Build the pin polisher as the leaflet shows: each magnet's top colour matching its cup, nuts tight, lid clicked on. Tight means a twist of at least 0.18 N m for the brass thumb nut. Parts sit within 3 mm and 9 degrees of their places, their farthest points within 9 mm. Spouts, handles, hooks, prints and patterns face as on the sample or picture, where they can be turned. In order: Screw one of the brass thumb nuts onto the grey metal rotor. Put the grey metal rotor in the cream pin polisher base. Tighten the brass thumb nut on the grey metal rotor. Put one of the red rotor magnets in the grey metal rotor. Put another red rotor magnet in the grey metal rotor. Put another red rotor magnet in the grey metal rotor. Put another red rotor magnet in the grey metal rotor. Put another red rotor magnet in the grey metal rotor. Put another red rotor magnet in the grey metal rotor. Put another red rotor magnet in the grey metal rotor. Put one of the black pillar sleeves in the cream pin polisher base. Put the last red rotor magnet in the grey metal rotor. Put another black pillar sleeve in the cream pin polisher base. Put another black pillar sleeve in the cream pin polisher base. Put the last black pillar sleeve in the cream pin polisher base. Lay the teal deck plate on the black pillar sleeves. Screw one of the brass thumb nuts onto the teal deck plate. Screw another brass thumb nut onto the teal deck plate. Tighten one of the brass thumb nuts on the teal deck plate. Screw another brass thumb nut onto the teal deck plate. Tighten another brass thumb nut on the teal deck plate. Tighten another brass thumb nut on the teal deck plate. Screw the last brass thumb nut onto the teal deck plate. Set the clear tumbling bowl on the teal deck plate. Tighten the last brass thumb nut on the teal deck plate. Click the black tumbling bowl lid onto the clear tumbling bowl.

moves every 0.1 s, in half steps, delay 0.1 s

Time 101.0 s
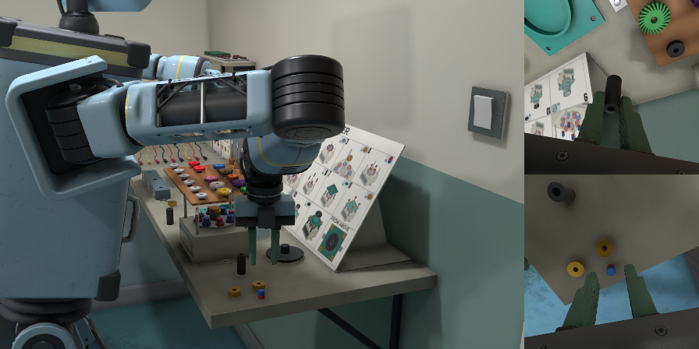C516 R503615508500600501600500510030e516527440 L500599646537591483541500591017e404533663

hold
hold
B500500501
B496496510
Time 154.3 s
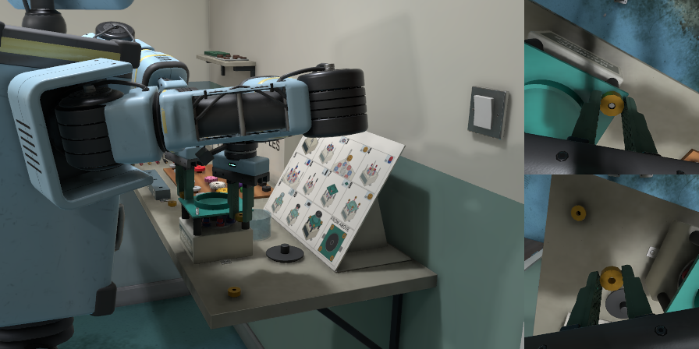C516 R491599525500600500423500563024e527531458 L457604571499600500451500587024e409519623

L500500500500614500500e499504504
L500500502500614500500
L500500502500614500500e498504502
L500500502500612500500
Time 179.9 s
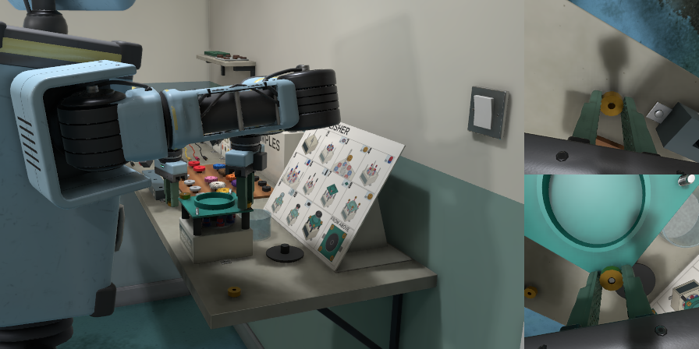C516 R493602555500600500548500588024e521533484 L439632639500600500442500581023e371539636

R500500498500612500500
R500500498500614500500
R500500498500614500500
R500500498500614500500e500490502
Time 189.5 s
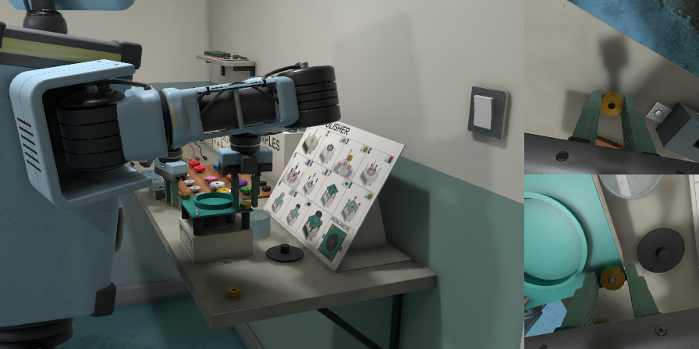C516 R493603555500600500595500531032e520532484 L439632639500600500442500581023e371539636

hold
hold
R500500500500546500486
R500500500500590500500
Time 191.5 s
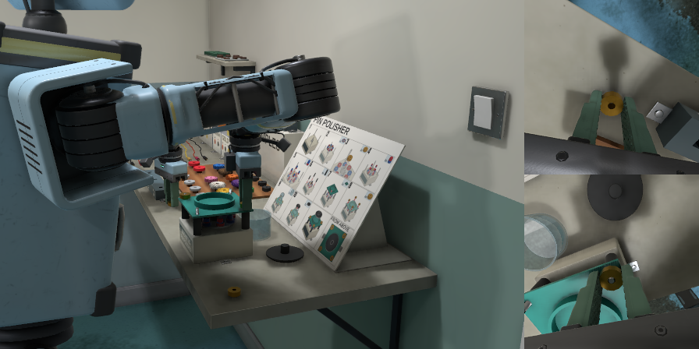C516 R493603555500600500522500402023e520529485 L439632639500600500442500581023e371539636

hold
hold
R500500500500510500500
R500500500500520500500
R500500500500518500500
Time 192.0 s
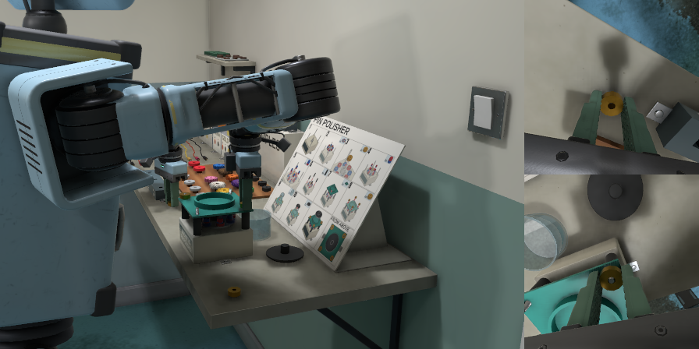C516 R493603555500600500519500402023e520529485 L439632639500600500442500581023e371539636

hold
hold
R500500500500504500512
hold
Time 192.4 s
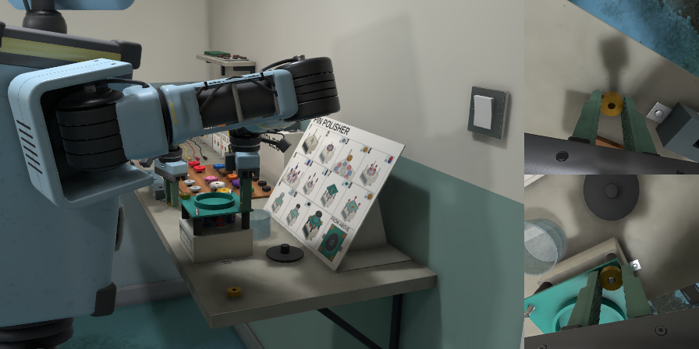C516 R493603555500600500514500401024e520529485 L439632639500600500442500581023e371539636

hold
R500498500500500500500
hold
hold
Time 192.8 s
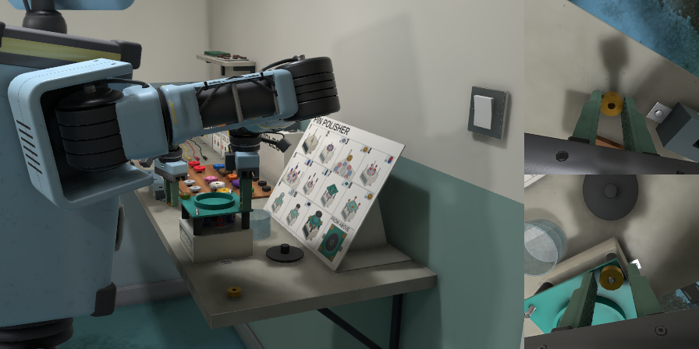C516 R493602555500600500513500401035e520529485 L439632639500600500442500581023e371539636

R500498500
R500480500
R500462500500496500500 L500496500
R501454496500480500500 L500480500
R500454490500460500500 L500458500
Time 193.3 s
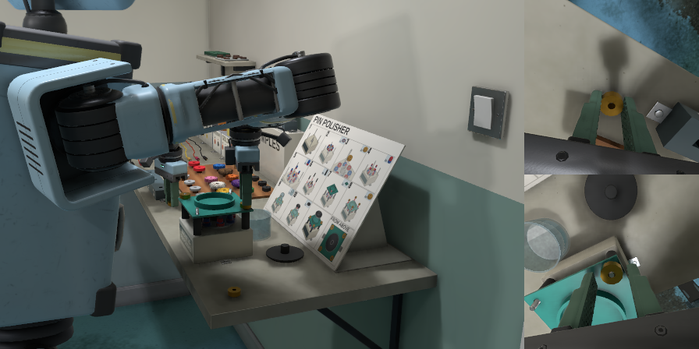C516 R493598555500600500514500401035e520527484 L439632639500600500442500581023e371539636

R499468484500440500500 L505428497
R499484482500424500500 L515406492500494500500
R499492482500416500500 L546412477500472500500e529462497
R499492482500414500500 L579430463498448500500e570464495
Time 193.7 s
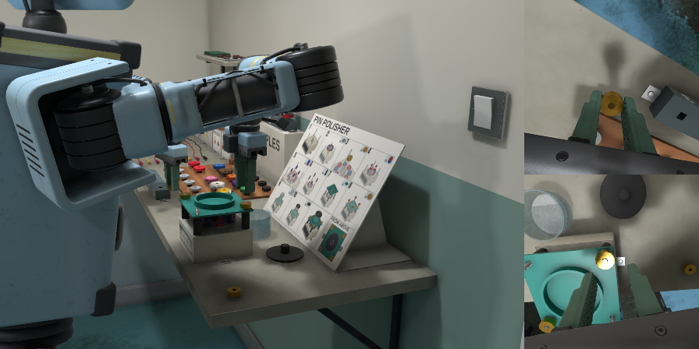C516 R493591552500600500554500416035e521525481 L440617638500600501440500580023e368534636

R501492480500414500500 L599442456498440500500e591468491
R501494480500416500500 L599450452498438500500
R499488482500416500500 L597448443500436500500
R497490481500416500500 L586454431500434500500
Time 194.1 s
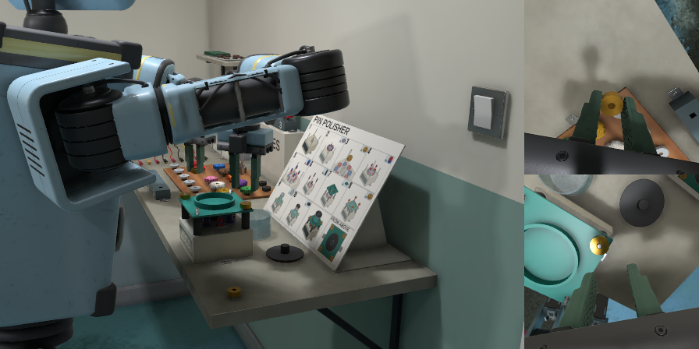C516 R493589548500600500594500465035e522525477 L460604629500600500413500549023e385527634

R497492479500416500500e505498483 L575462417500432498500e578470468
R499492480500414500500e505498483 L563470403500430498500e573468465
R499492480500414500500e505500483 L546480392498432500500e564474466
R499492480500416500500 L531490386498434500500e559478465
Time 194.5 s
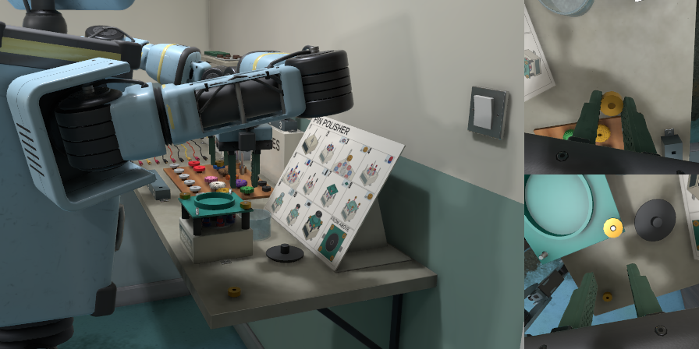C516 R492587543500600500596500528035e524525473 L476595611500600501400500500023e403521627

R497490481500416500500 L523492388498440500500e553478464
R499490482500414500500 L517496395498446500500
R499492482500414500500 L511498421500458500500
R499492482500416500500 L509498449500472498500
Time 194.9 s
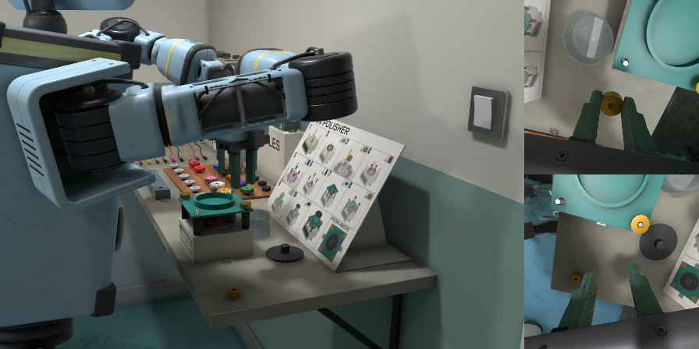C516 R492585539500600500560500580035e525526469 L482594587499600500410499456023e415516619

R497492481500416500500 L504498474498486500500
R497492481500414500500
R499492480500414500500
R499492480500416500500e503498484
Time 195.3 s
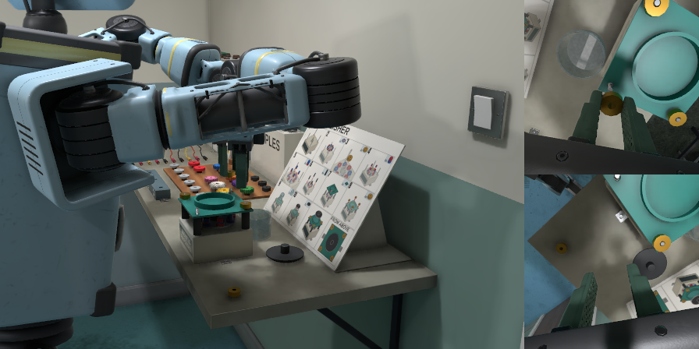C516 R492584535500600500500500600035e526528465 L483593580499600500417499445023e419515616

R499492480500416498500e501496484
R499490482500416498500e501500484
R499490482500416500500e503502484
R499494480498416500500e503506484
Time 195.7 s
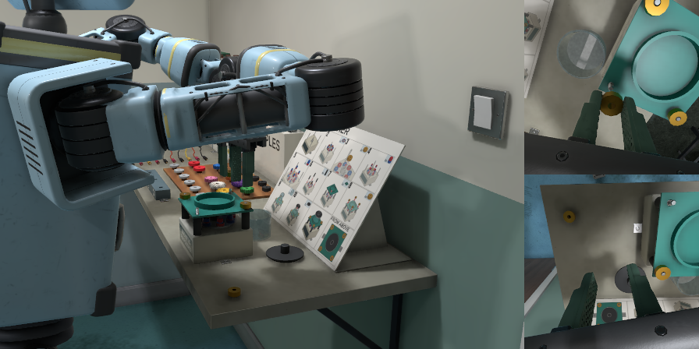C516 R492581530500600501440500580035e526528461 L483593580500600500417499445023e418515616

R499492482500418500500e502506486
R499490484500426500500e500500486
R498496486500444500500
R499496492500464500500
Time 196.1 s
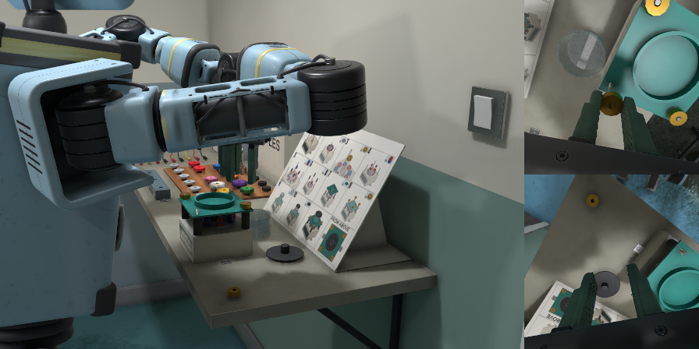C516 R491580526500600500405500532035e527529457 L483593580499600500417499445023e419515616

R501500496498482500500 L500500500
R500500500
hold
R500500500500500500500
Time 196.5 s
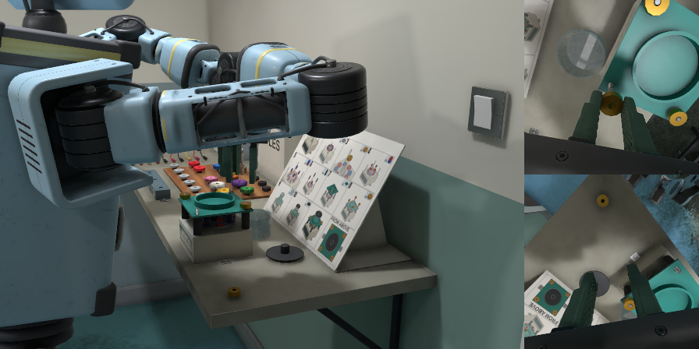C516 R491580525500600500401500515035e527529457 L483593580499600500417499445023e418515616

hold
R500500500
L500506500500494500500
L500512500502486500500
L502518500502480502500
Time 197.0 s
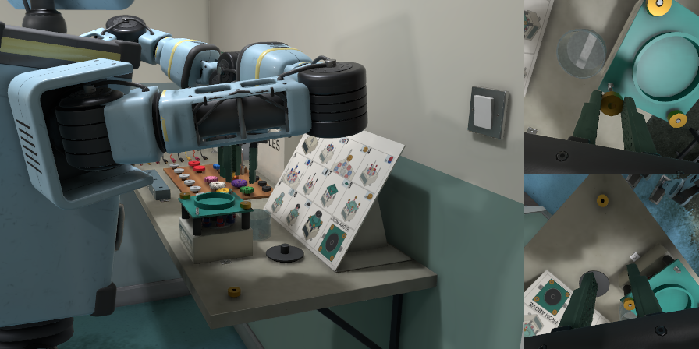C516 R491579525500600500401500515035e527529457 L483594580499600500418499442023e419516616

L502522500500478502500
L500524500500482500500
L500522500500490500500
L500518500500496500500
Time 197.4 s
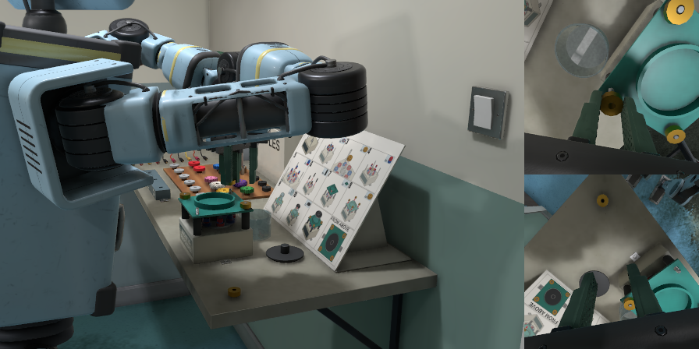C516 R491579525500600500401500515035e527529457 L483599580498600500427499431023e420517616

L500516500
L500516500
L500518500
hold
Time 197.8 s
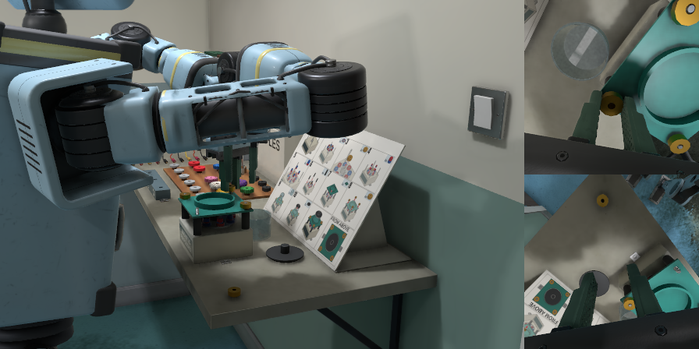C516 R491579525500600500401500515035e527529457 L483603580498600500428499430023e421520616

L500504500
hold
hold
L500502500500550500500e502502500
L500502500500600502500
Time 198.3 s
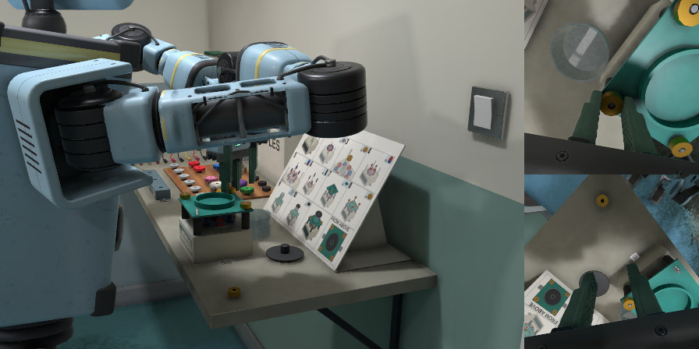C516 R491579525500600500401500515035e527529457 L483603580498600500428499430023e421520616

L500502500500618502500e499514504
L500502500500620502500
L500502500500620502500e499514504
L500502500500618502500
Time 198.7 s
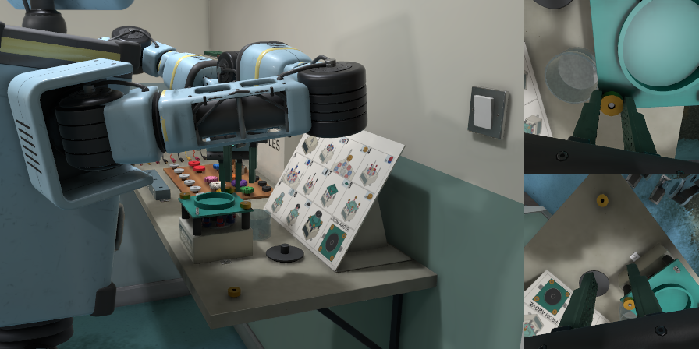C516 R491579525500600500401500515035e527529457 L483603580499600501400499504023e421523617

L500502500500620502500e500512502
L500502500500620502500
L500502500500618502500
L500502500500618502500e504510501
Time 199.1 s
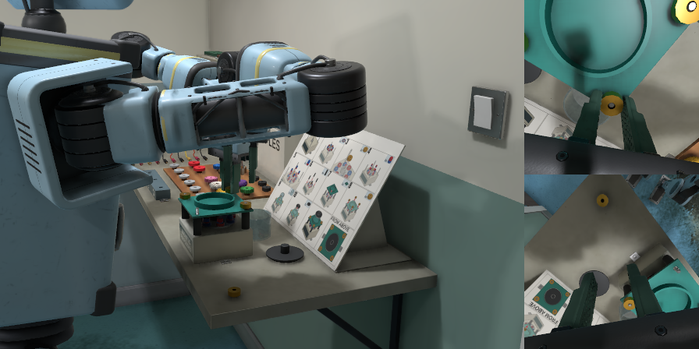C516 R491579525500600500401500515035e527529457 L483603580499600500441499581023e420525618

L500502500500618502500
L500502500500616502500
L500502500500614502500e504508499
L500502498500612502500
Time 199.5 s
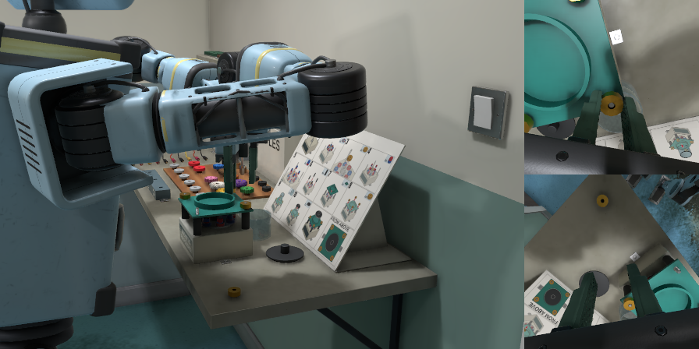C516 R491579525500600500401500515035e527529457 L483603580499600500525500597023e420528619

L500502498500614502500
L500502498500614502500e502506498
L500502498500614502500
L500504498500614502500
